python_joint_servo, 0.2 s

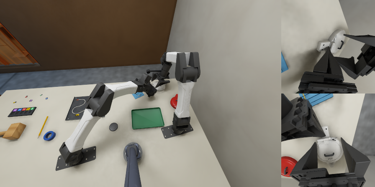R joints -8 29 88 65 76 75, 442 -275 47, 0 24 -97, 99 11 2, 75. L joints 57 54 66 13 77 -102, 426 -253 23, 20 -72 -67, 18 -64 74, 0. Camera -87 -19 639, 60 -16 -78, -26 -97 0
right.servo_j([-0.148, 0.512, 1.534, 1.136, 1.334, 1.303])
right.gripper.move(0.075)
left.servo_j([0.991, 0.948, 1.147, 0.235, 1.341, -1.776])
left.gripper.move(0.000)

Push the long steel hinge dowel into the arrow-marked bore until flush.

right.servo_j([-0.142, 0.512, 1.556, 1.115, 1.336, 1.308])
